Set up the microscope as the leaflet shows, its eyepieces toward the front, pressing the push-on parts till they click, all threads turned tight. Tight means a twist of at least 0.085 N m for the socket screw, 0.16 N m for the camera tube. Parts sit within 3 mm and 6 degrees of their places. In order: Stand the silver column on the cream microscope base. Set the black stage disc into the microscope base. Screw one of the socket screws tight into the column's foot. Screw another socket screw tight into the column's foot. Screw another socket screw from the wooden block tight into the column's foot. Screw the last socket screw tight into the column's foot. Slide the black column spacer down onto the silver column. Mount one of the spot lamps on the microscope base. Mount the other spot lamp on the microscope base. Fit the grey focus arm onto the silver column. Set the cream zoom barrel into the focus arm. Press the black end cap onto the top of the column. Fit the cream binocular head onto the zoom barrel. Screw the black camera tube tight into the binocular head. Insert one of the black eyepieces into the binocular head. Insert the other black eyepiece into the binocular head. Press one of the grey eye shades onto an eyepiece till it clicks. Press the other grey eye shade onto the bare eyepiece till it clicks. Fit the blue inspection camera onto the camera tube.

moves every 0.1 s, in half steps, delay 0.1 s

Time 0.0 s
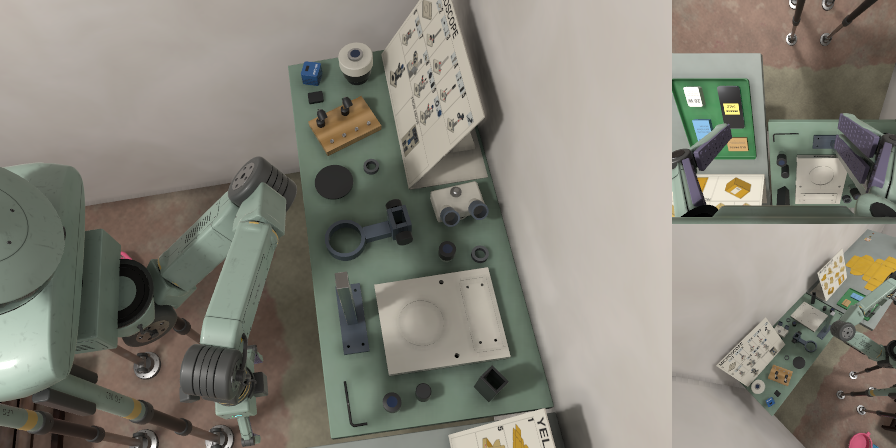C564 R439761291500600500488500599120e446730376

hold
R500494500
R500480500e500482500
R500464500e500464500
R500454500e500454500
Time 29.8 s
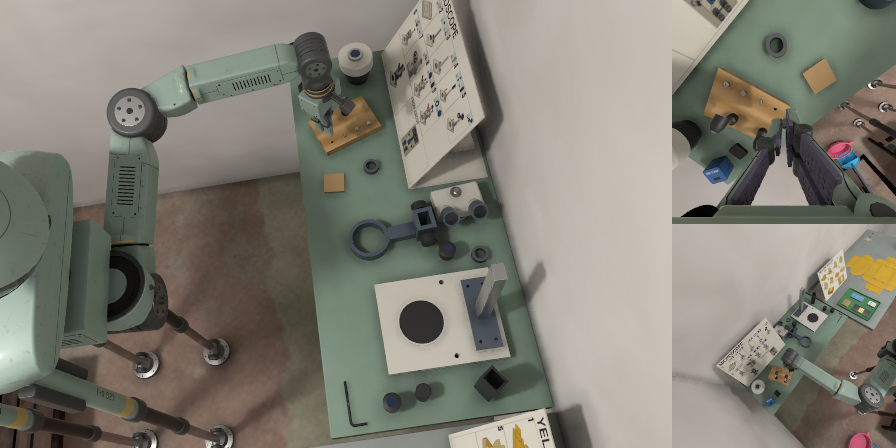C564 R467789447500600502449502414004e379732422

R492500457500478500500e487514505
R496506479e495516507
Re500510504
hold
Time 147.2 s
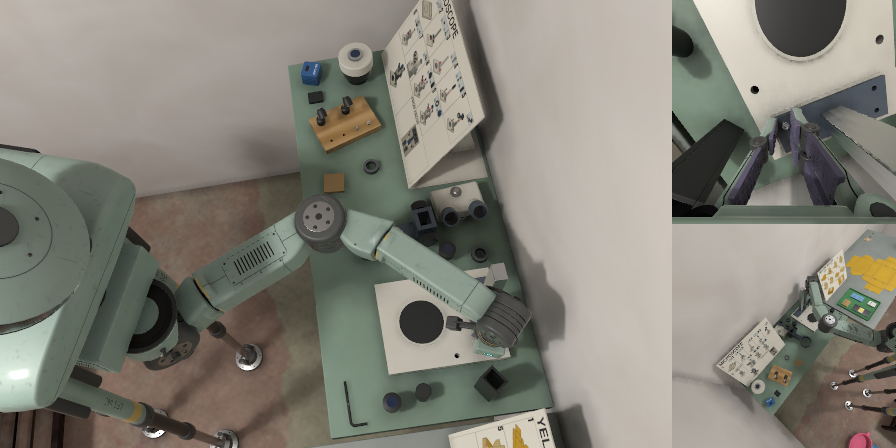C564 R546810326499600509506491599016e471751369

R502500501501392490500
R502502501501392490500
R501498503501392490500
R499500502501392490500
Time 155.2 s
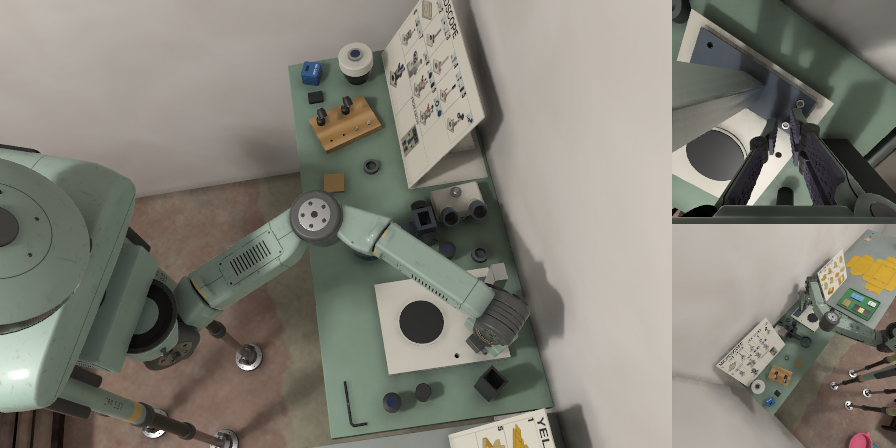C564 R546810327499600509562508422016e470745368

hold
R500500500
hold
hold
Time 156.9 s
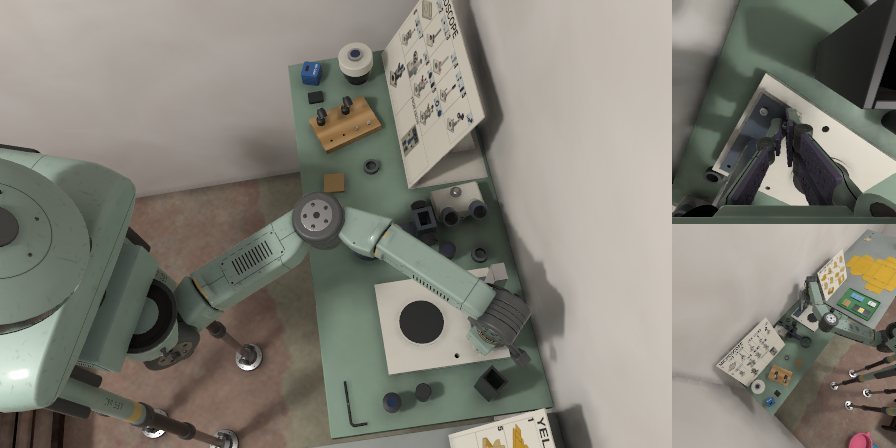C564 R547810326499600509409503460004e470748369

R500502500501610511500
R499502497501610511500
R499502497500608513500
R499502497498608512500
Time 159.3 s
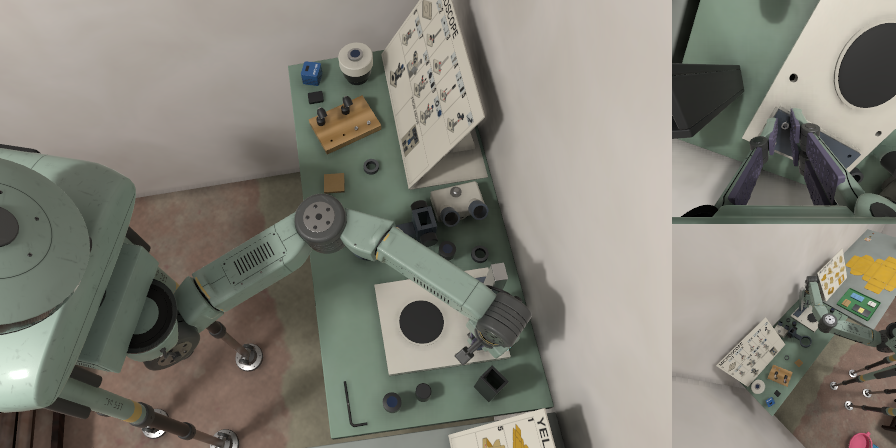C564 R547810326499600510424493564016e471751368

R499500502501384490500
R499500502502386488500
R499500502502388488500
R499500504501386490500
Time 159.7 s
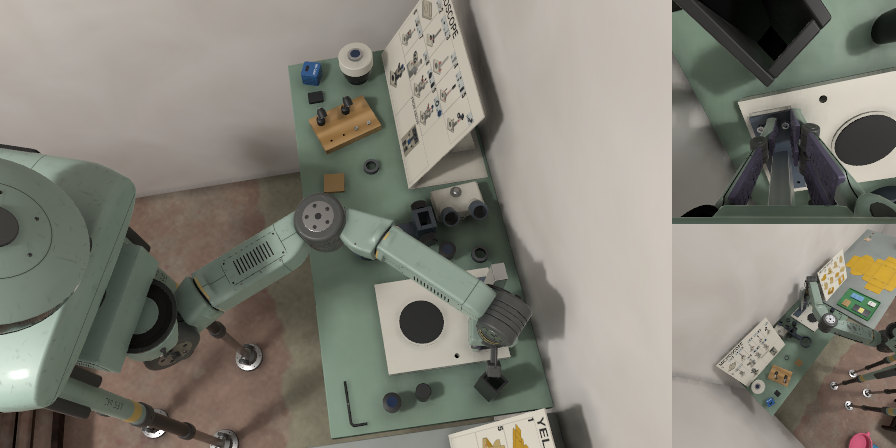C564 R547810327499600509402501479016e471750369

R499500502501386490500
R498500499501386490500
R498500499501386490500
R497500501501394490500
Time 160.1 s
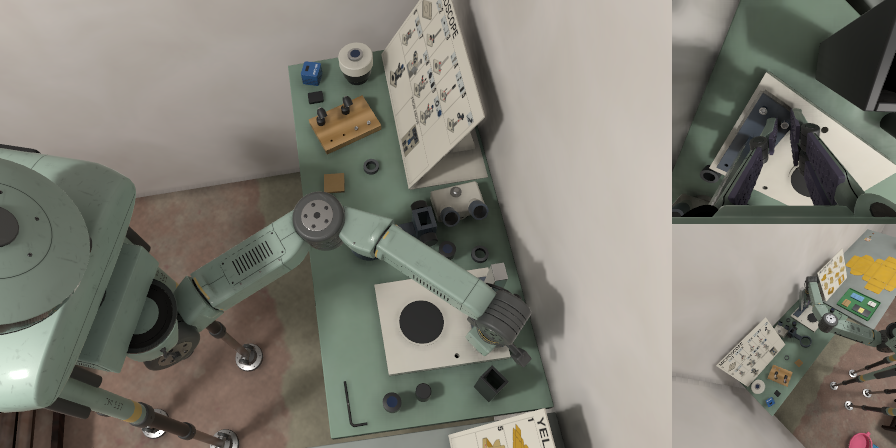C564 R546810327499600509440507421016e470748369

R499500502502428492500
R500500500501472498500
hold
R500500500500500500491
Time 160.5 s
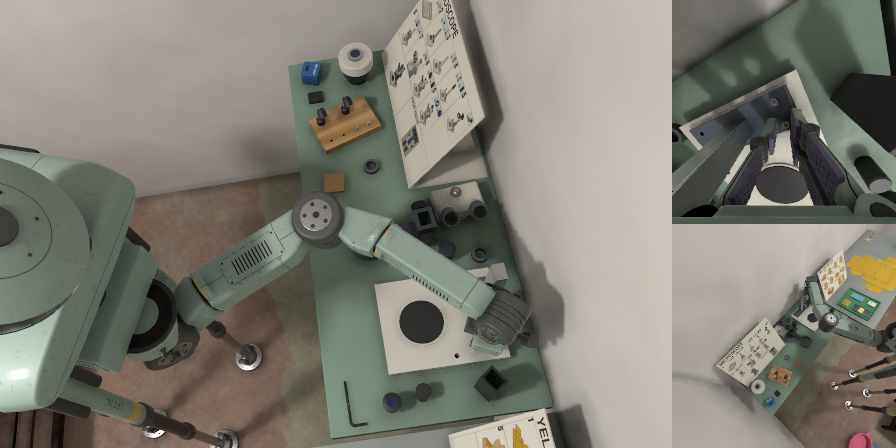C564 R546810327499600509468508406016e470748369

hold
R500500500
hold
R497502501499508502500
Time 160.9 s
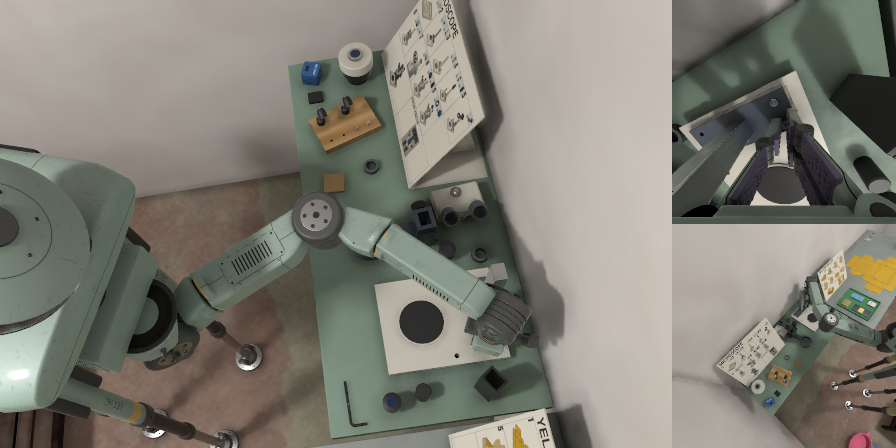C564 R546810327499600510468509406006e470747369

R499502502499546504500
R500502500500586508497
R500502500499608510500
R500502500500614513500
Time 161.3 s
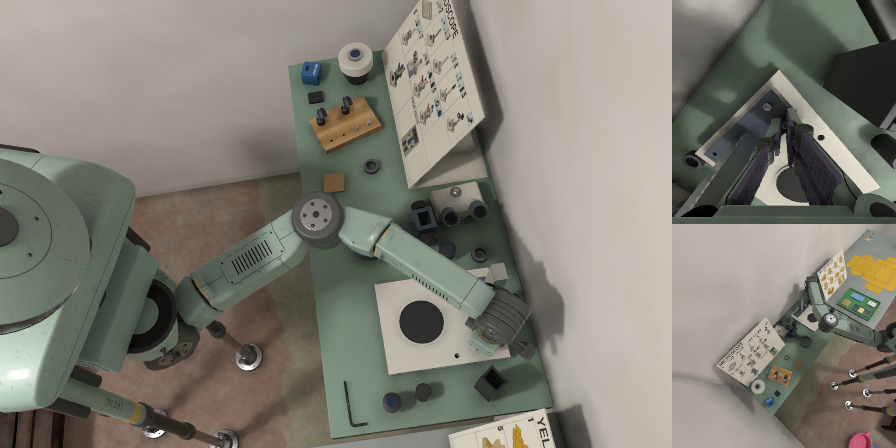C564 R547810327499600509427506432005e470748369

R500502500500614513500
R500502500500616513500
R500502500498612512500
R500502500498614512500
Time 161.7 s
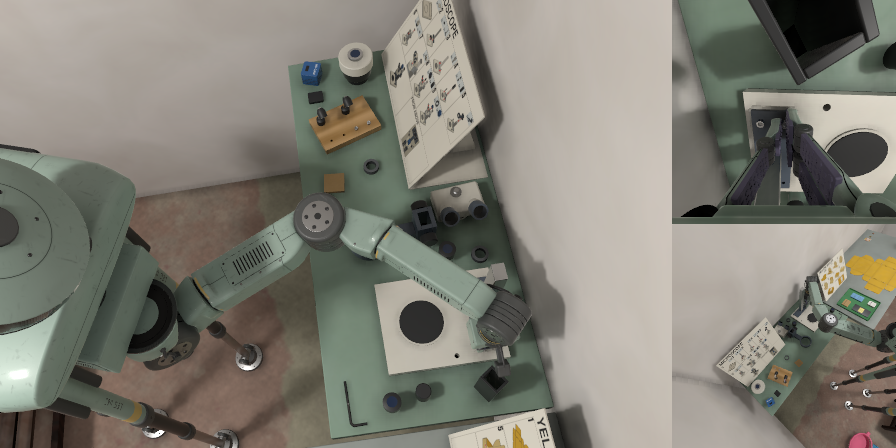C564 R547810326499600509401497516004e471750368

R499502497499612510500
R499502497499614510500
R498502499498610512500
R498502499498612512500
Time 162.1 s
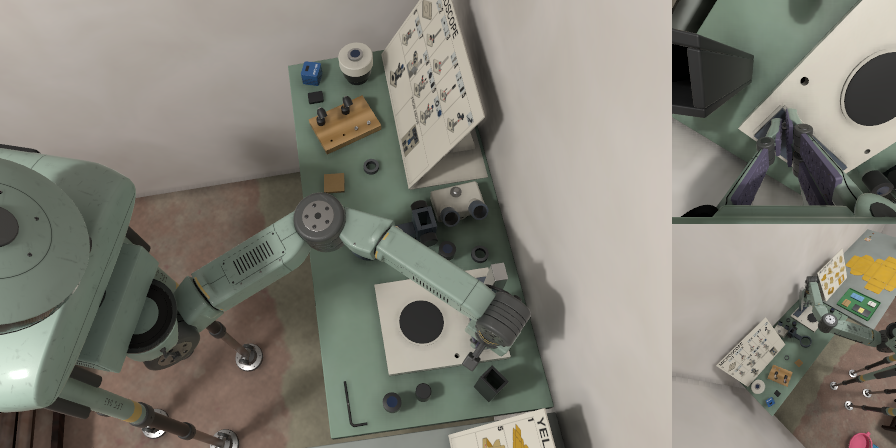C564 R547810326499600510435492576004e471750369

R498502499498612512500
R498502499498614512500
R498502499498614512500
R498502499499606510510
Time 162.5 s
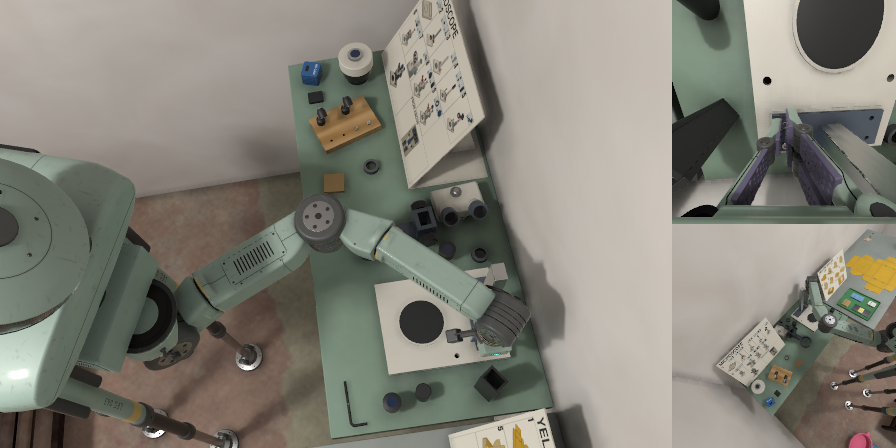C564 R546810326499600509520491598004e471751369

R498504499500568506500
R500504500499526504500
R501504503499504502500
hold
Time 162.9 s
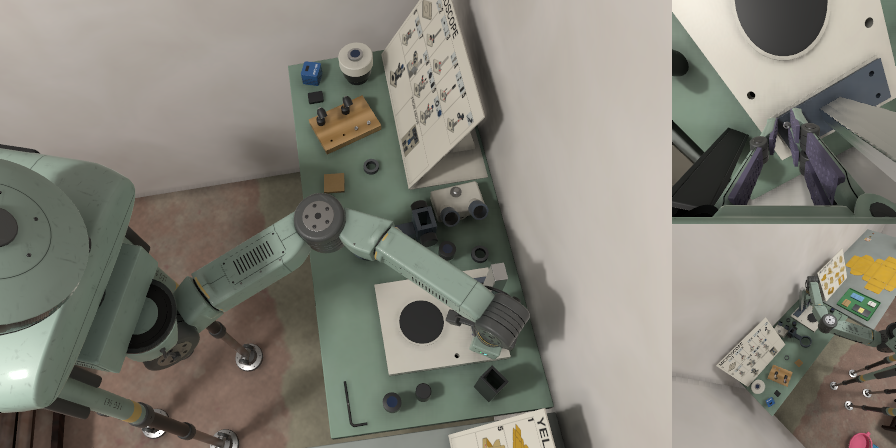C564 R546810326499600509540492591015e471751369

hold
hold
R501500498501454496500
R502498501500408492500
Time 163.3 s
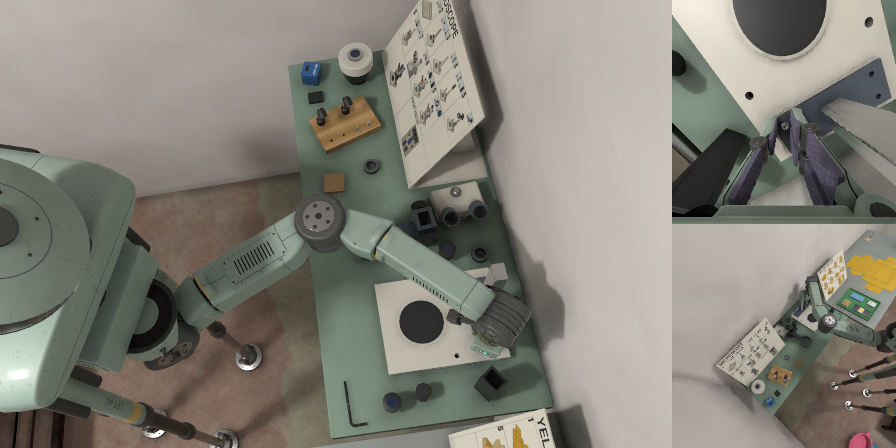C564 R546811326499600509530491595016e471752369

R502498501502384488500
R501498503502386488500
R502500501501384490500
R501500503501382490500e500504500
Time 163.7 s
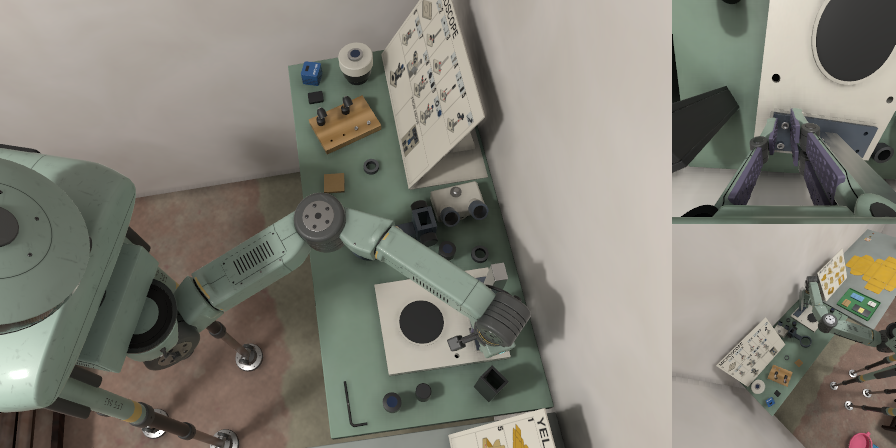C564 R546810326499600509442492581016e471750369

R501500503501386490500
R501500503502384488500
R499500502502384488500
R499500502501384490500
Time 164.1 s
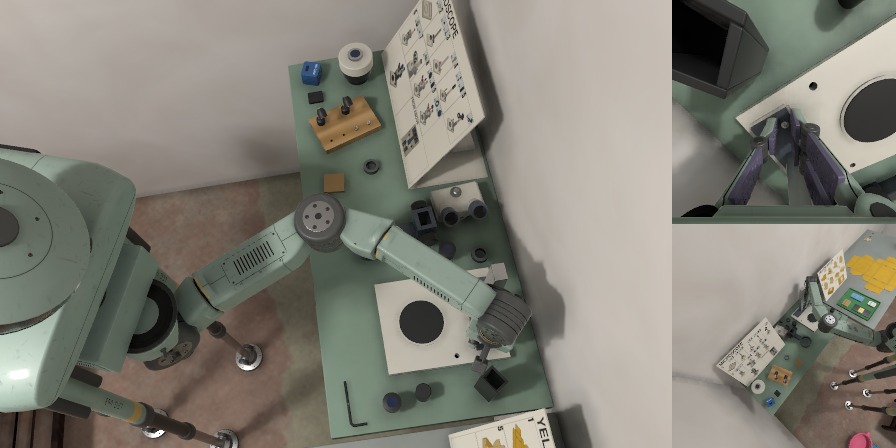C564 R546810326499600509401498512016e471750369

R499500502501386490500
R499500502501384490500
R497500501502384488500
R497500501502384488500
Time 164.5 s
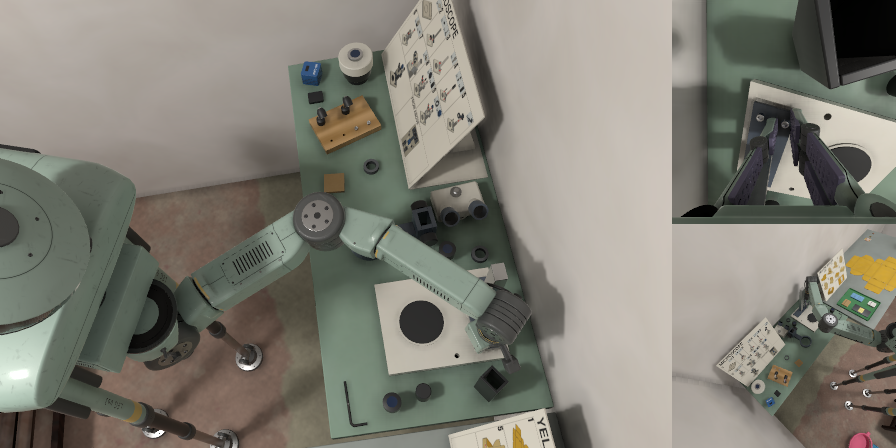C564 R546810327499600510424505436016e470749369

R498500499501384490500
R500502500501394490500
R500502500500430494500
R498500499501472498500
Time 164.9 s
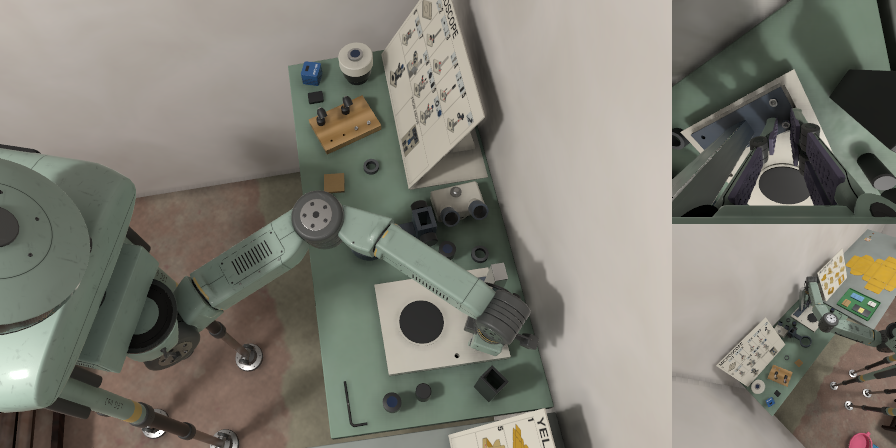C564 R546810327499600509474509404016e470747369

hold
R500500500500500500491
hold
hold
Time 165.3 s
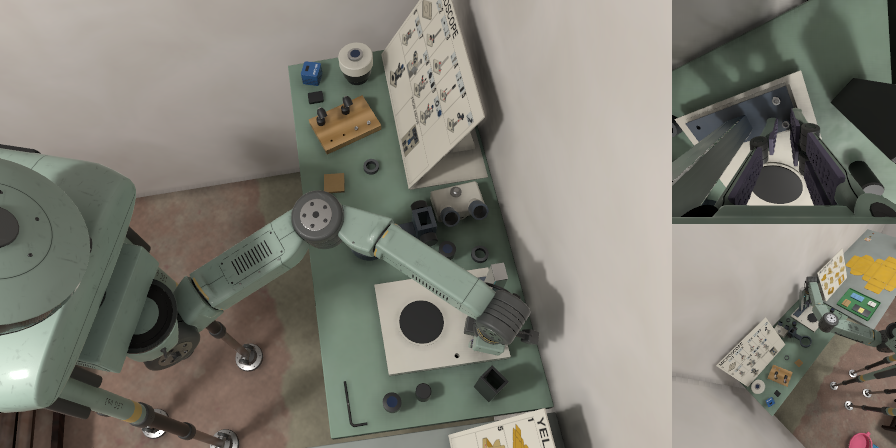C564 R546810327499600509476509403013e470747369

hold
hold
hold
R497500501501508503500
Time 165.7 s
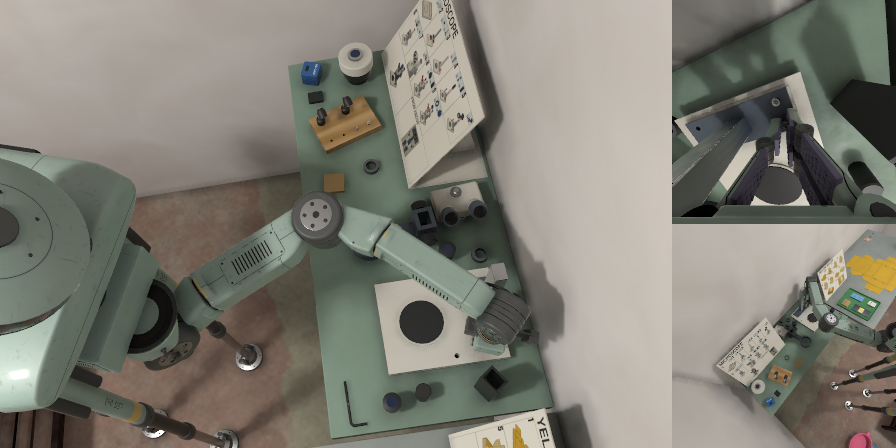C564 R546810327499600509476509403006e470747369

R497502501501546504497
R499502502500588508500
R499502502498612512500
R500502500500618513500
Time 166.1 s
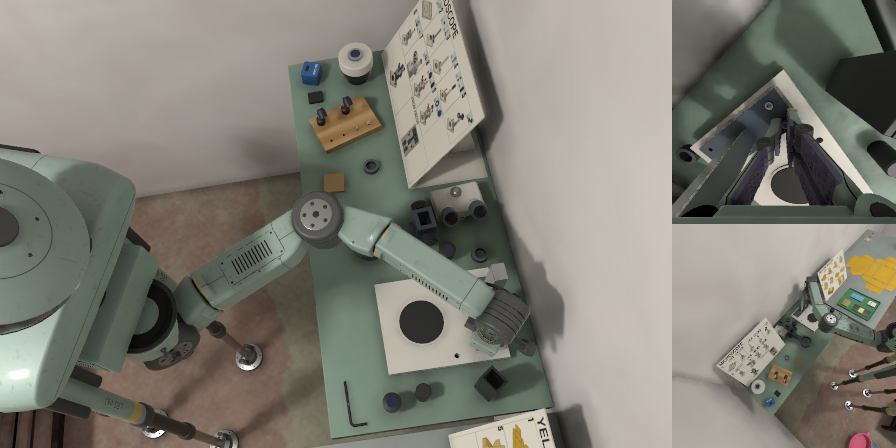C564 R547810327499600509431506428005e470748369

R500502500501616511500
R500502500500618513500
R500502500498616512500
R498502499498616512500
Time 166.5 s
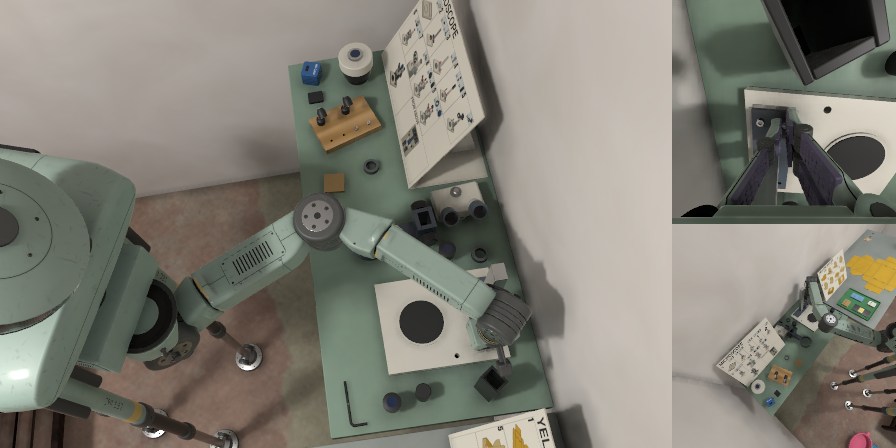C564 R547810326499600509400499501004e471750369

R498502499499616510500
R498502499500616513500
R498502499500614513500
R498502499500614513500
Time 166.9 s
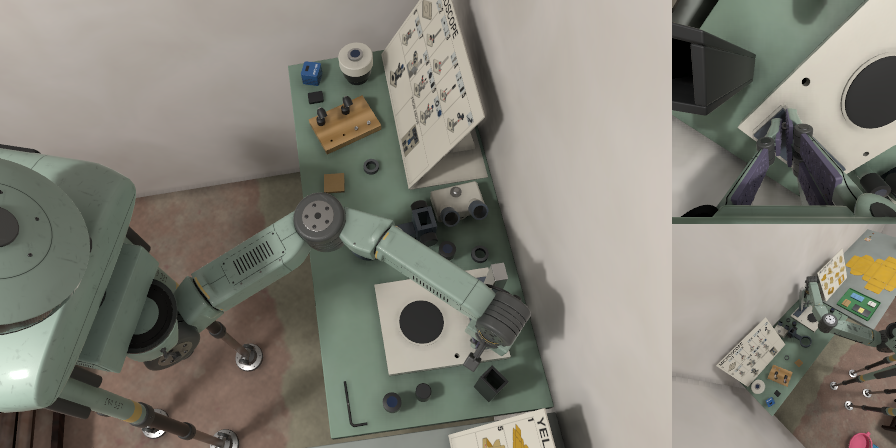C564 R547810326499600510433492574004e471750369

R498502499498616512500
R498502499498616512500
R498502499498616512500
R498502499498608512510
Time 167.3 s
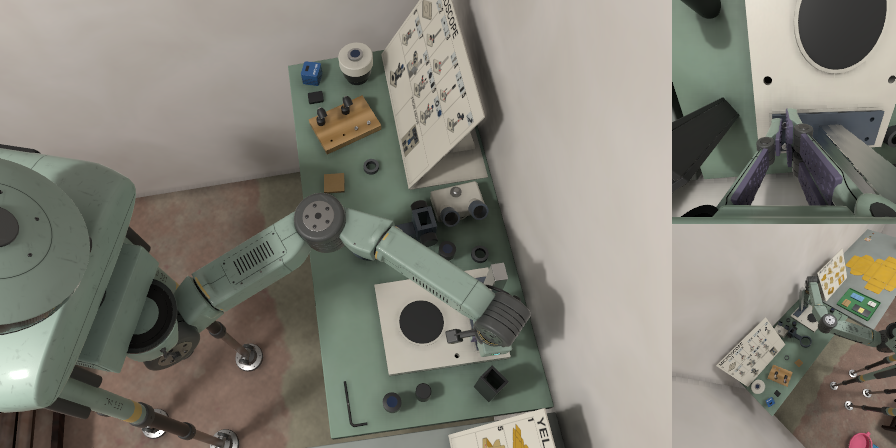C564 R546810326499600509519491598004e471751369

R498502499500568508500
R498502499501528504500
R500500500500506500500
hold
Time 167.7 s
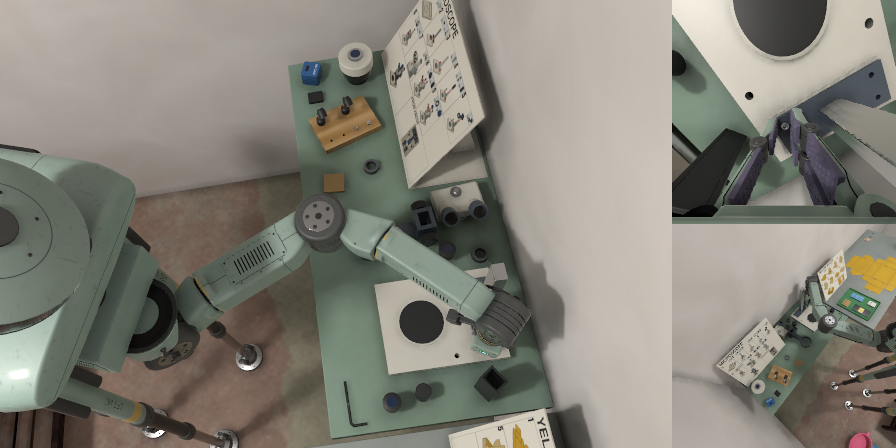C564 R546811326499600510540492591016e471752369

hold
R503500499501458496500
R503498499502418492500
R503498499501396490500
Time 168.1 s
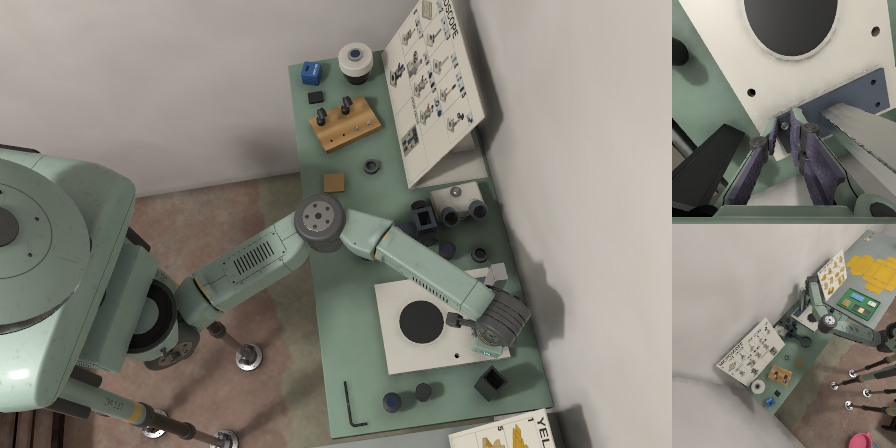C564 R546810326499600510513490599016e471751369

R502498501501396490500
R501500503501396490500
R501500503501396490500e499504502
R501500503501396490500
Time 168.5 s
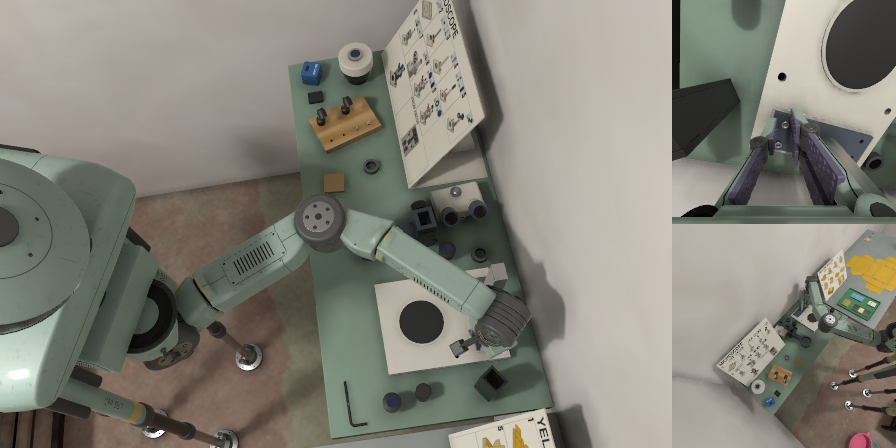C564 R547810326499600510442492581016e471751369

R499500502500398492500
R500500500501396490500
R499500502501394490500
R501500503501396490500
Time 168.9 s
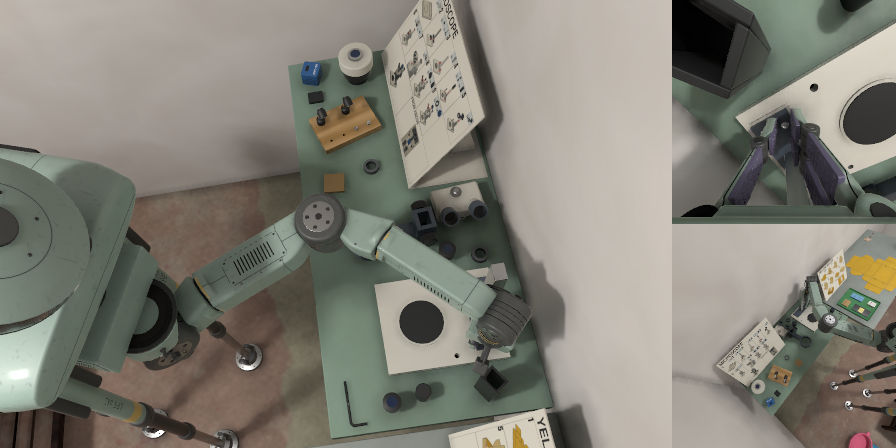C564 R547810326499600509401498513016e471750369

R501500503501396490500
R499500502501394490500
R497500501501394490500
R497500501501398490500
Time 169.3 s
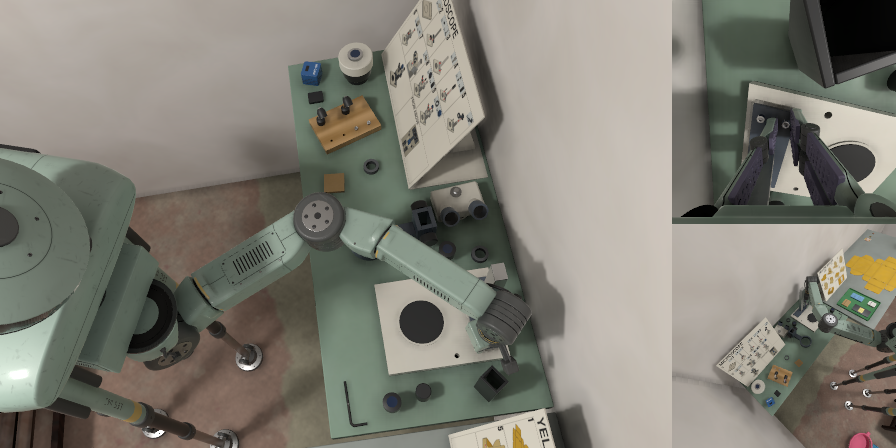C564 R546810327499600509418505443016e470749369

R498500499501396490500
R498500499501394490500
R498502499500404492500
R500502500500438494500
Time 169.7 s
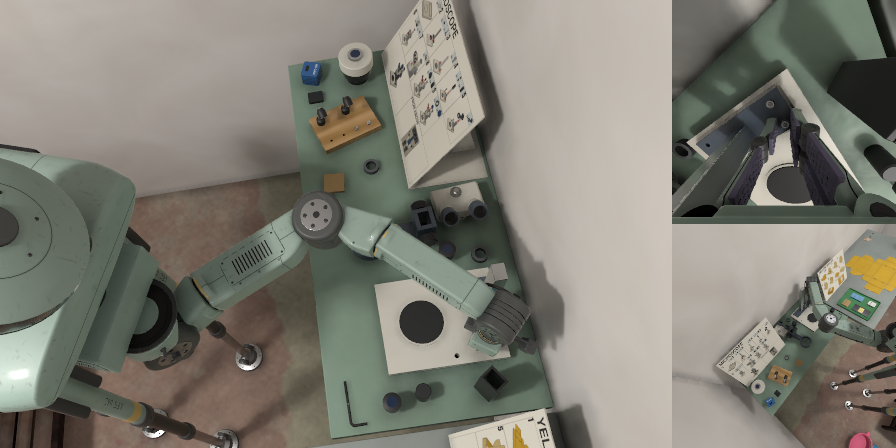C564 R546810327499600509469509405016e470748369

R500502500501476498500
hold
R500500500500500500491
hold
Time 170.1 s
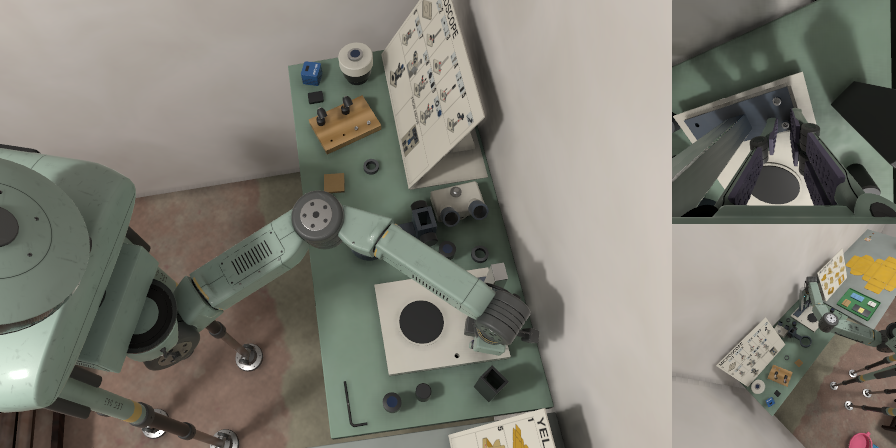C564 R546810327499600509480509402015e470748369

hold
hold
hold
hold
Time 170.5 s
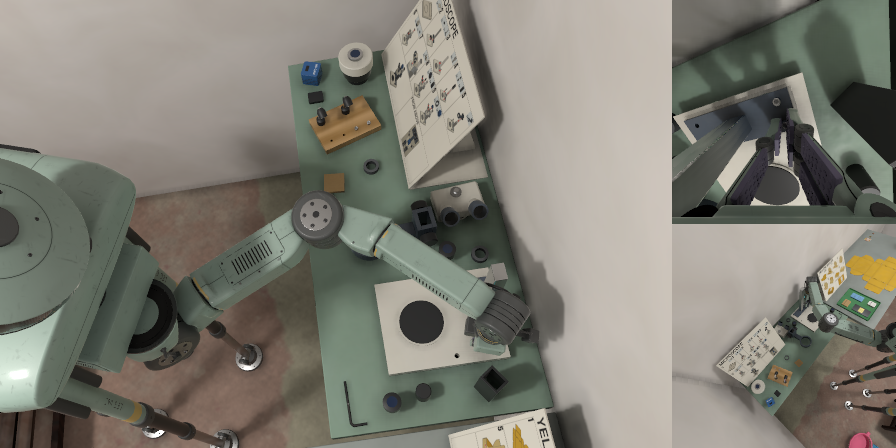C564 R546810327499600509480509403006e470748369

R497502501501506503497
R499502502501542504500
R499502502500580508500
R500502500499602510500
R500502500499604510500
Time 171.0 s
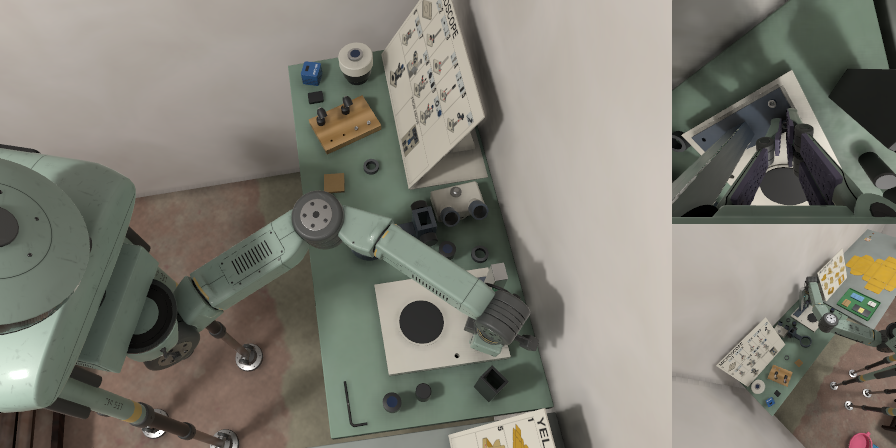C564 R546810327499600509438507422005e470748369

R500502500499604510500
R500502500501606511500
R500502500501606511500
R500502500501604511500
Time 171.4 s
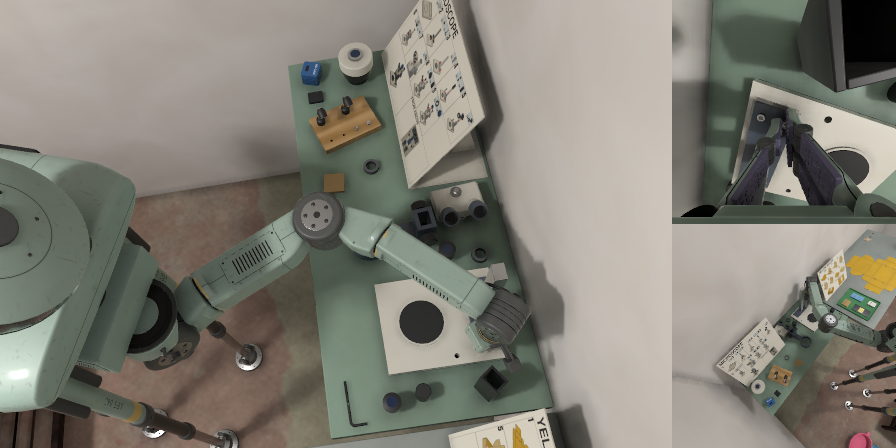C564 R547810326499600509403502476004e470749369

R500502500499604510500
R500502500498606512500
R500502500500606513500
R500502500501606511500
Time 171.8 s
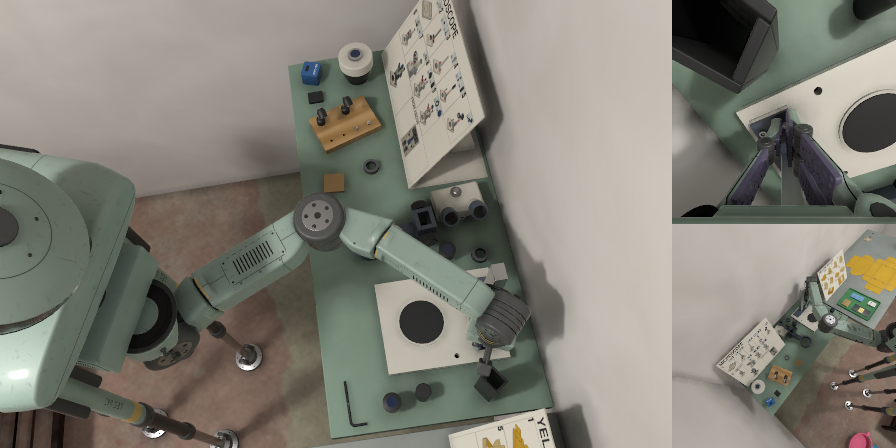C564 R547810326499600509412495548004e471750368

R498502499499604510500
R498502499499598510500
R500500500500562506500
R500500500499526504500
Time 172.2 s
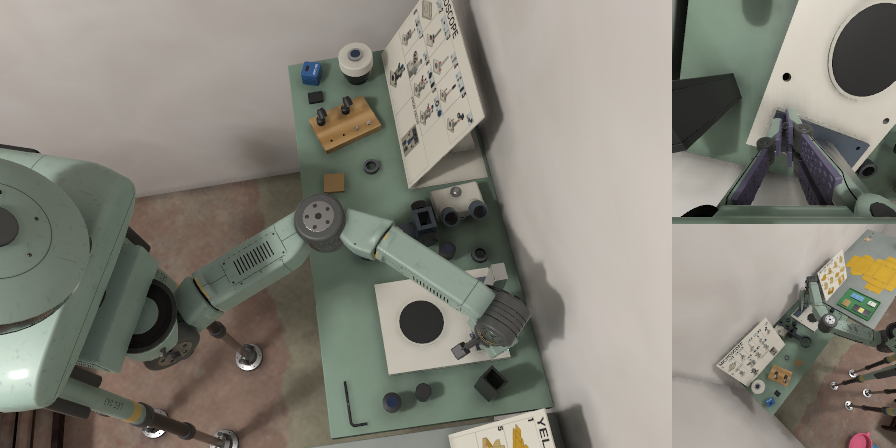C564 R546811326499600510464491593004e471751369

R500500500499504502500
hold
R500500500500504500500
R500500500501530503500
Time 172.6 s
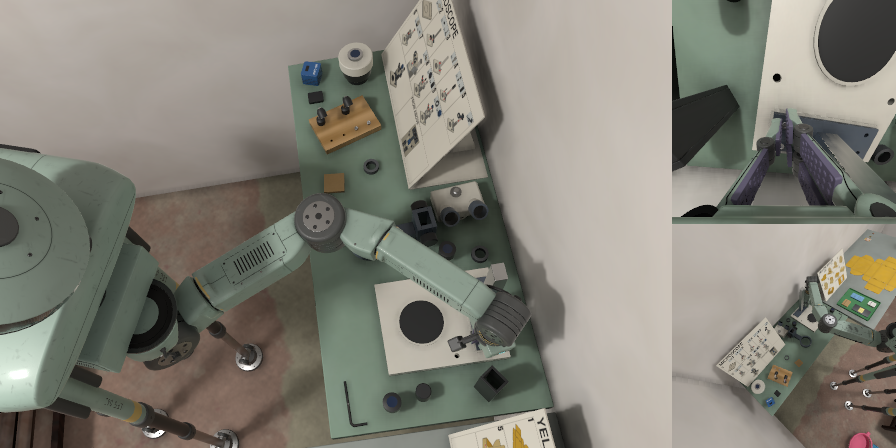C564 R546811326499600509469491595004e471751369

R500500500500558506500
R500500500500574508500
R500500500500570508510
R500500500499544504500
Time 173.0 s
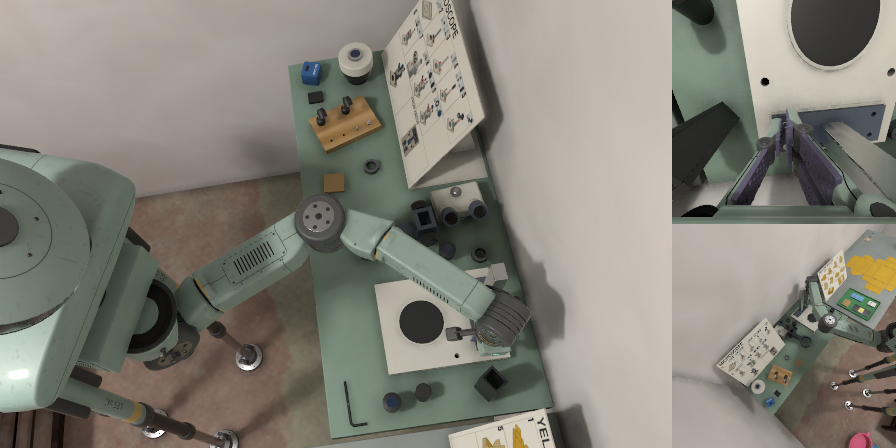C564 R546811326499600509509491599004e471751369

R500500500499518502500
hold
hold
hold
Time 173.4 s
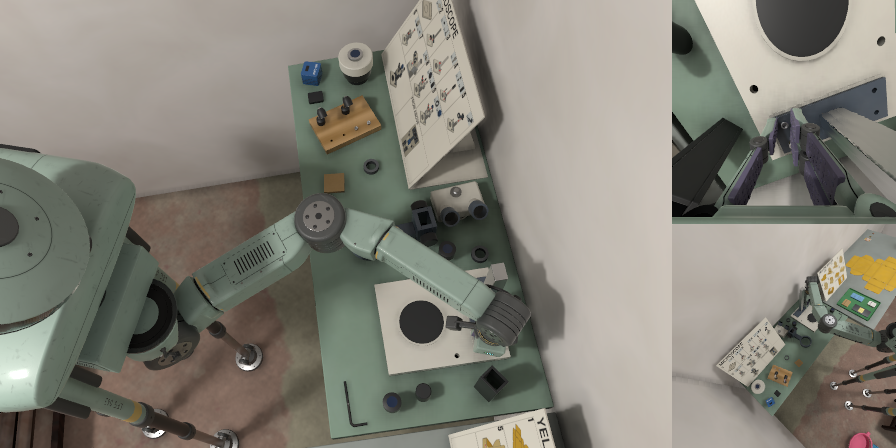C564 R546811326499600509523491597016e471751369

R501500498501454496500
R501498498500410492500
R502498501501392490500
R501500503501388490500
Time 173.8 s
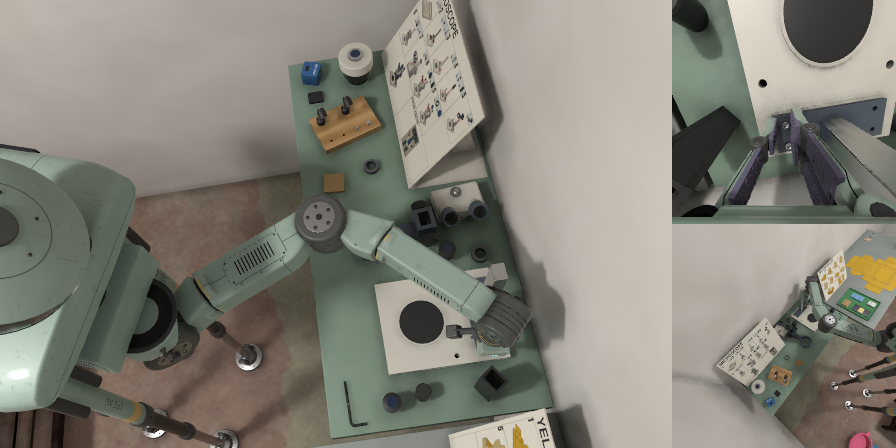C564 R546810326499600509483491598016e471751369

R501502503501388490500e499506502
R501502503501396490500
R499502502502430494500
hold
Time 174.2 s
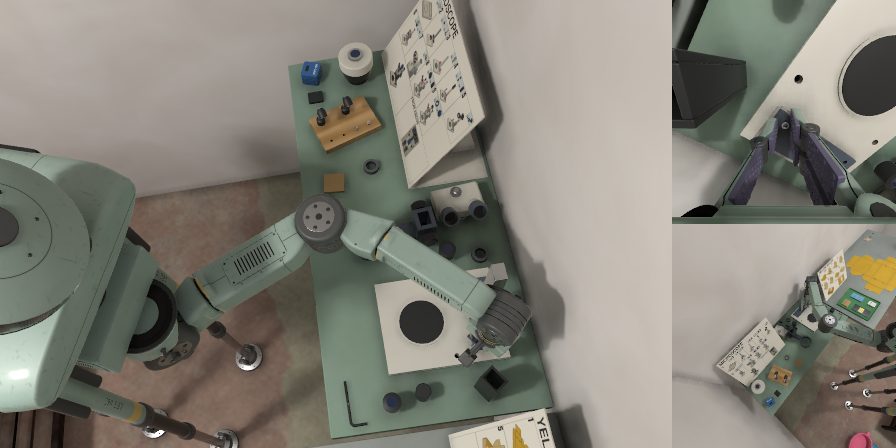C564 R547811326499600509420494560016e471751369

hold
R500500500500500500491
hold
hold
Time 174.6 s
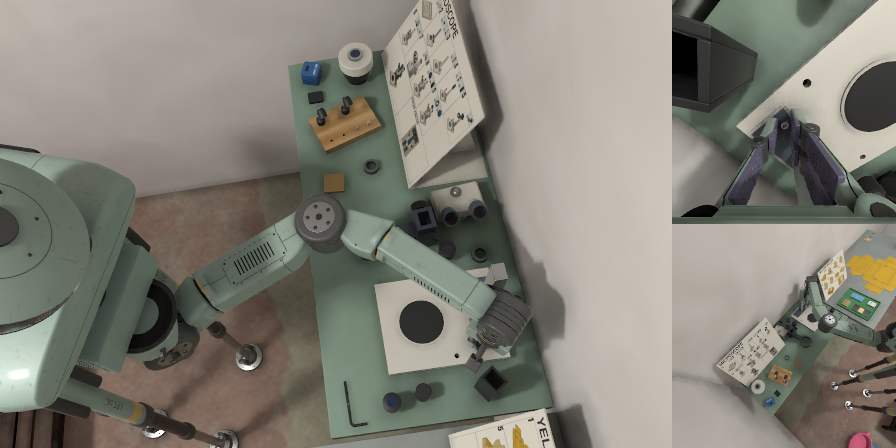C564 R546811326498600509417493556013e471751369

hold
R500500500
R500500500500502500500
R500500500500504500497
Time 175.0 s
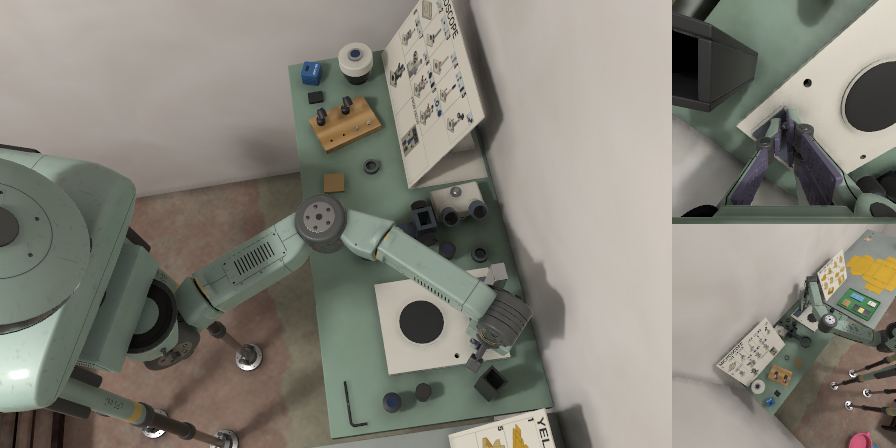C564 R547811326498600509417493556006e471751368

hold
hold
hold
hold
